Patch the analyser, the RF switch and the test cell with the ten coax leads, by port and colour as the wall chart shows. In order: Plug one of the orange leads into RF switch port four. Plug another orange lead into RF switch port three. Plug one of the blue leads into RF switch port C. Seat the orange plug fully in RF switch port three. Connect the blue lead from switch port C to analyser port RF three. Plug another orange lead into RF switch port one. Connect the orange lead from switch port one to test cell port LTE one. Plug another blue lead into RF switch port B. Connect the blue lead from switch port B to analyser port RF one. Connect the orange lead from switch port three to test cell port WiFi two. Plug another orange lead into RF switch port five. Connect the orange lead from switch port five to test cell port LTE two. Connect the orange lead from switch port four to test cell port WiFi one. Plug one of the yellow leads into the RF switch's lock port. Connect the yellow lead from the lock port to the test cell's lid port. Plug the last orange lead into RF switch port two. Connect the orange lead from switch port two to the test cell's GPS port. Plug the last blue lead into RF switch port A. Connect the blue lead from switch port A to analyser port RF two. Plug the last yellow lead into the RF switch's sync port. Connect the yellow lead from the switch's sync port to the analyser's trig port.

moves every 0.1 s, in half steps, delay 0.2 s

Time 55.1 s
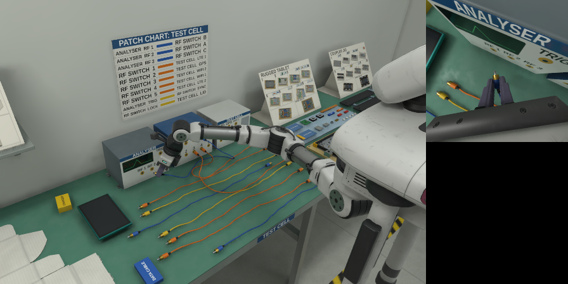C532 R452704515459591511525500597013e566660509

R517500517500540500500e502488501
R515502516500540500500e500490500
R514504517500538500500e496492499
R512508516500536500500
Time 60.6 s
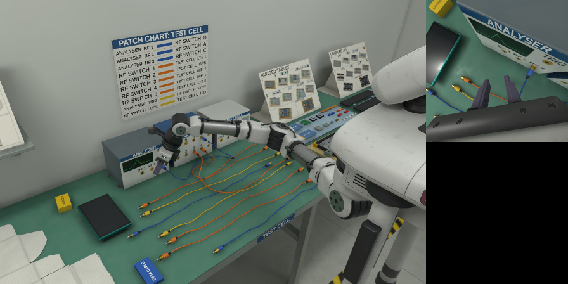C532 R451695508458591506514499599031e565656508

R489508464500462500500e487504494
R488510463500460500500e484508491
R488514463498460499500
R489516464498462499500
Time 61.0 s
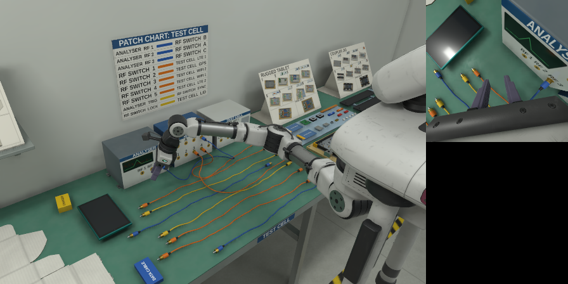C532 R448696500458591494485499599031e563658507

R491518465500462500500
R491520468500462500500
R491522471500466500500
R492524472500470500500
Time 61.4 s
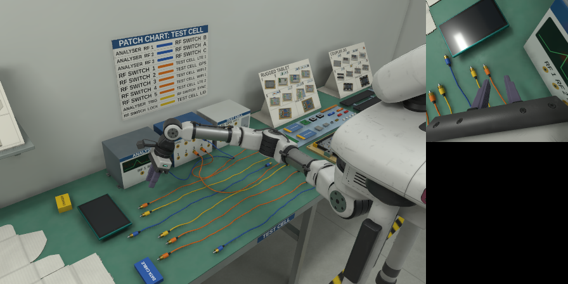C532 R446699492462591482458500591031e558661505

R494524476499480502500
R496522480500488500500
R496514489
hold
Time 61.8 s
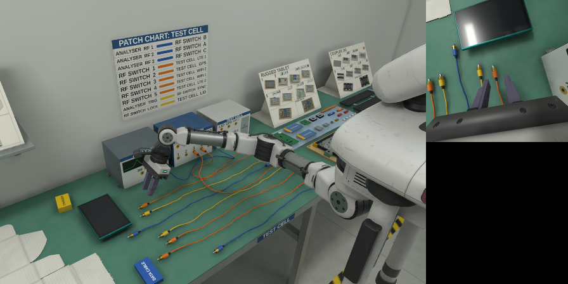C532 R444704486466591474439500579031e554665502

hold
hold
hold
R495514496e498500499
R491532489e494508495
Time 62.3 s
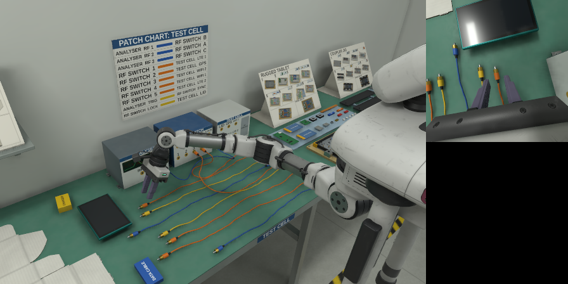C532 R444706485467591474438500578031e553665501

R488542487500502500500e491516492
R488542489
R491536495
R495528496
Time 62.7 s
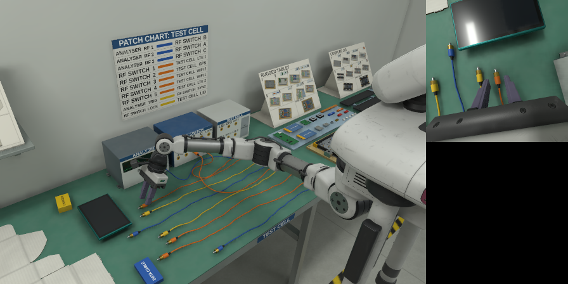C532 R442713482467591474438500579031e552667500

R497514497
hold
hold
R498504499500500500469
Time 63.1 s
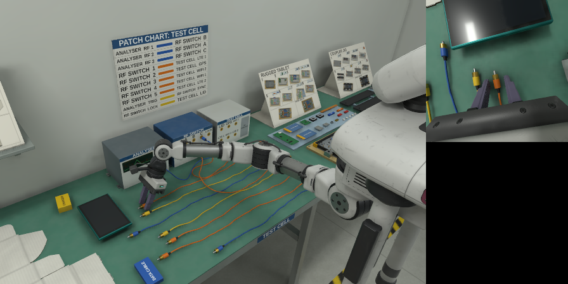C532 R441717482467591474438500579031e551670499

hold
hold
hold
hold
hold
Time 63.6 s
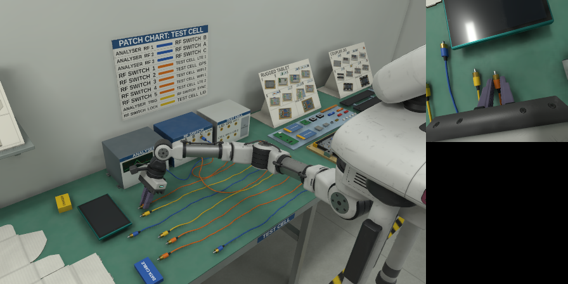C532 R441717482467591474438500579013e551670499

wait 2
R502482504
R506462508500504500500
R514440515500516500500e521468518
R518436521500528500500e530464524
R523440528500536500500
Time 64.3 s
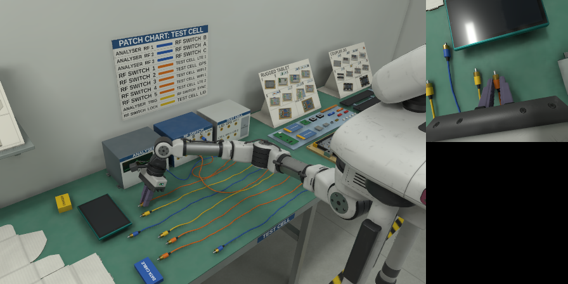C532 R441714482467591474439500579013e552668500

R525452532500538500500
R527462536500538500500
R528468541500538500500
R531476543500540500500e538478520
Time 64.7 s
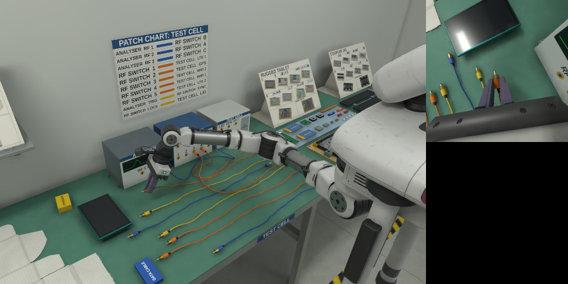C532 R446702488461591483460500592013e559662505

R533482547500540500500
R534488549500538500500
R533492550500538500500
R533498550500540500500
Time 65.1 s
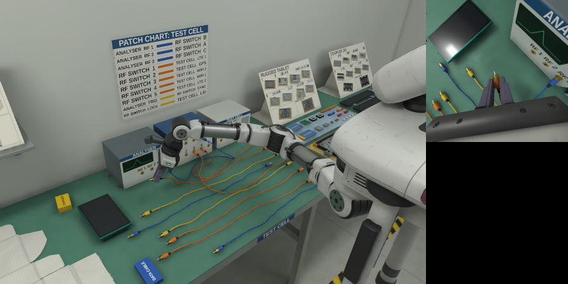C532 R452696497458591495488500599013e566658509

R533502550500540500500e530492511
R533504550500538500500e526490510
R532506549500538500500e525490508
R530510550500540500500
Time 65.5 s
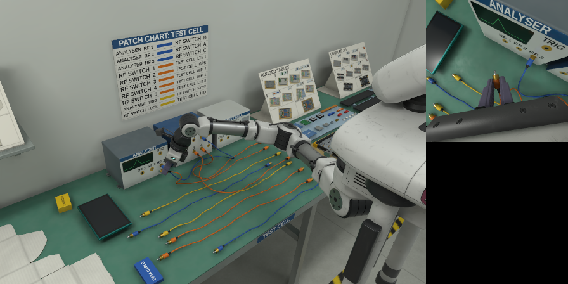C532 R460695508458591507517500599013e574657512

R530512550500540500500
R530516550500538500500
R529518549500538500500
R529522549500540500500
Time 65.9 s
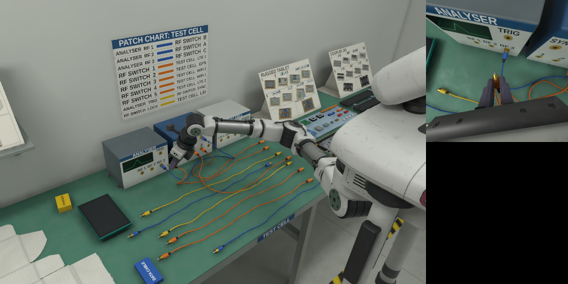C532 R466697518462590519544500590013e579656513

R527524548500538500500e509500502
R524528548500534500500
R519528546500530500500
R511532536500520500500
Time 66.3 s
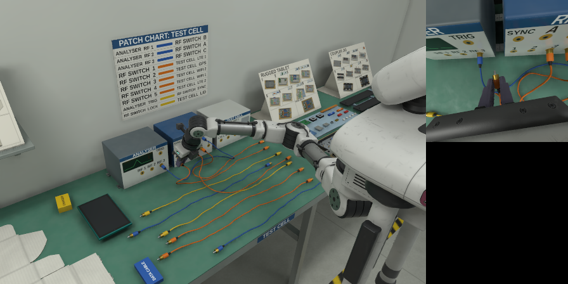C532 R472702529468591528567500574013e581657514

R505526525501510498500
R499514513
R499504504500500500500
hold
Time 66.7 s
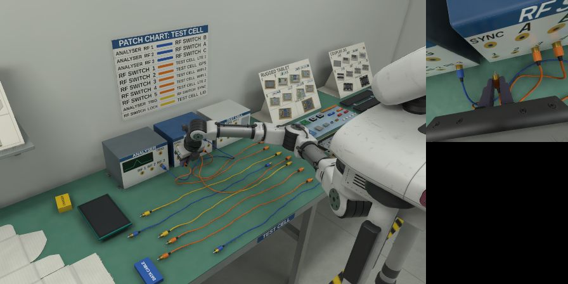C532 R475707537474591533578500563013e581660514

hold
hold
R495500512e494492498
R492500525
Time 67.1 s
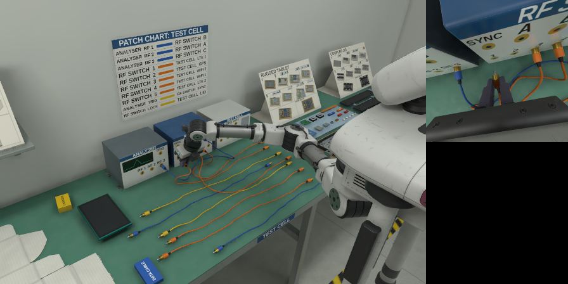C532 R475708537474591533578500563013e581660514

R489500528
R486502525
R483498522
R484498518
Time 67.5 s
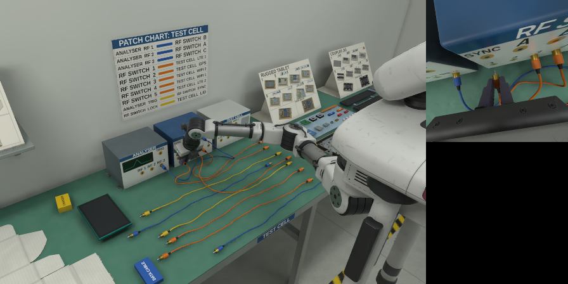C532 R473708541474591533578500562013e579659513

R486498519
R484502521
R487502518
hold
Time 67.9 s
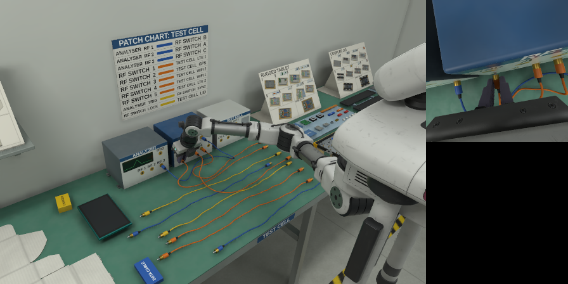C532 R471708544474591532578500562013e576659512

hold
R496502505
R500502497
hold
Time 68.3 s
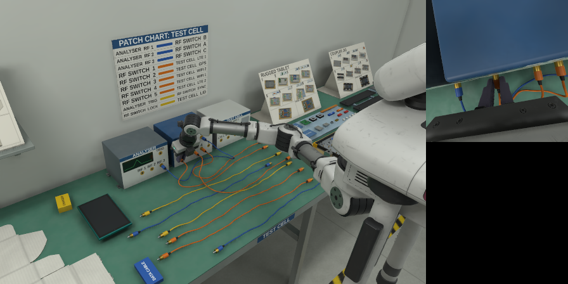C532 R470708545475592532578500563013e574659512

R501500498
hold
hold
R500500497500500500515
hold
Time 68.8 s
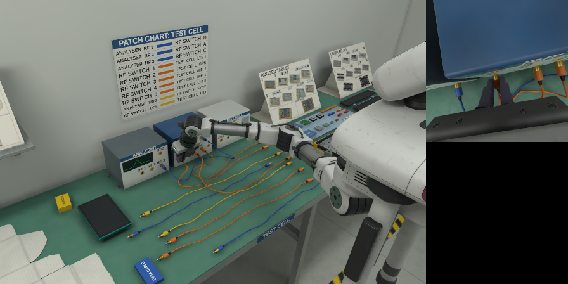C532 R470708545473591533578500563013e576659512

hold
hold
hold
hold
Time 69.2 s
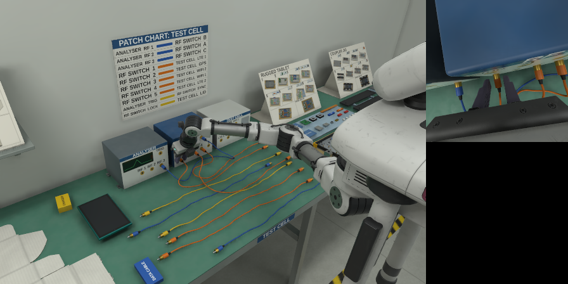C532 R470708544473591533578500563028e576660512

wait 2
R507484492500500500503e507484504
R517464486500502500500
R539442489500510500500
R558434495500520500500
R570442505500528500500
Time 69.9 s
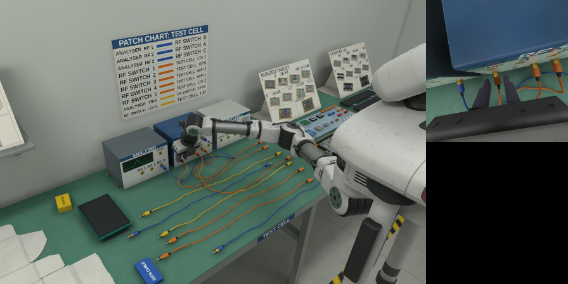C532 R472704543474590533578500562031e578657513

R575454515500534500500e543470508
R577466525498538499500e543474506
R577472530498540499500e541478504
R577478533498540499500
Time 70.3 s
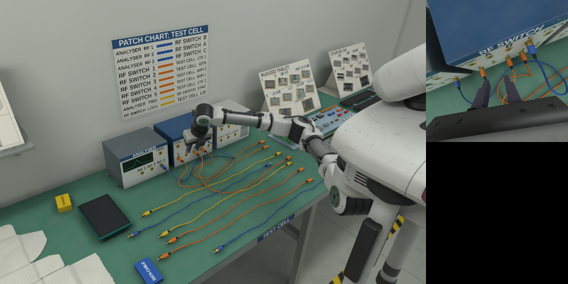C532 R486692544480590538588500547031e587651515

R576482535500538500500
R578488536500538500500
R578490536500538500500e536492502
R578494539500538500500e537490500
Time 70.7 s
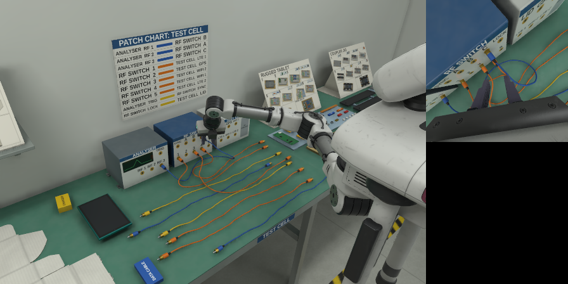C532 R502687550491591542598500520031e596648516

R578498539500538500500e538494499
R576504540498540499500e534498498
R576504540500538497500
R576508540501538498500
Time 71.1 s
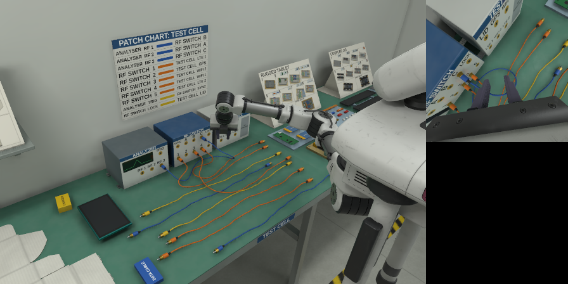C532 R518686558503591542600501492031e605647516

R576512537500538500500
R575516539500538500500e525508498
R573520538500538500500e527504497
R573524538500538500500
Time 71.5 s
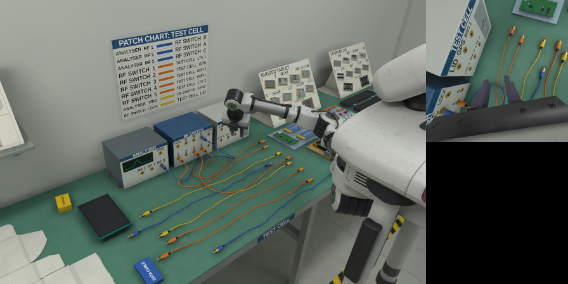C532 R534688567515591540593500464031e611648515

R572530536500538500500
R570536535500538500500
R566542534500538500500e514518499
R562548530500532500500
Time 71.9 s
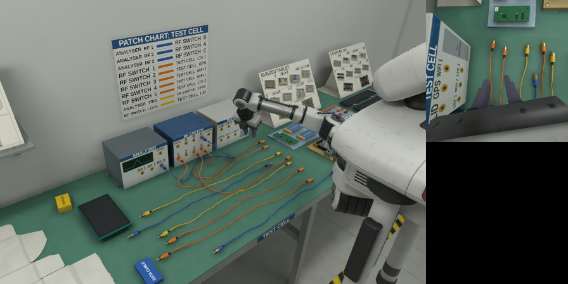C532 R550693575525591534580500440031e616651515

R554548526501522498500
R539542516501512498500
R523530510
R512514505500502500500
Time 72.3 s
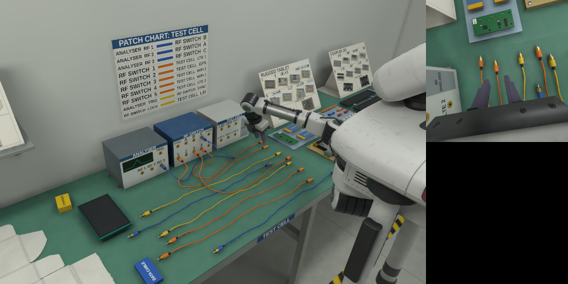C532 R563702581532591527564500423031e619655514

hold
hold
hold
hold
